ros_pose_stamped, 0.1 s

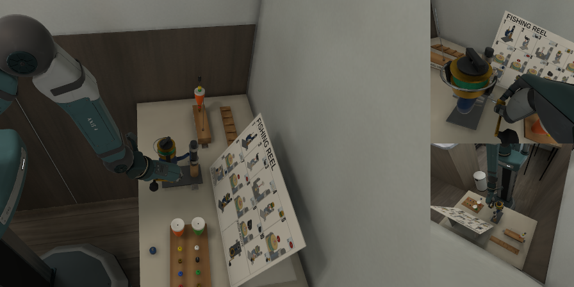R 514 141 102, 1 31 -95, 98 -18 -5, 0, tips 17 42 122, 15 68 125, 7 45 63. Base. Camera 556 -442 973, 11 63 -77, 99 -12 4
pose: {position: {x: 0.5144, y: 0.1407, z: 0.1017}, orientation: {x: -0.760, y: -0.630, z: -0.105, w: 0.120}}
gripper: {position: 0.0000}
thumb: {thumb_x: 0.0167, thumb_y: 0.0424, thumb_z: 0.1218}
index: {index_x: 0.0146, index_y: 0.0678, index_z: 0.1249}
middle: {middle_x: 0.0066, middle_y: 0.0447, middle_z: 0.0628}
base: {forward: 0.0000, left: 0.0000, turn_left: 0.000}

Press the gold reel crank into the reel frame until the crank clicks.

pose: {position: {x: 0.5149, y: 0.1487, z: 0.1015}, orientation: {x: -0.754, y: -0.638, z: -0.104, w: 0.117}}
thumb: {thumb_x: 0.0212, thumb_y: 0.0817, thumb_z: 0.0954}
index: {index_x: 0.0286, index_y: 0.0111, index_z: 0.0849}
middle: {middle_x: 0.0066, middle_y: 0.0448, middle_z: 0.0627}
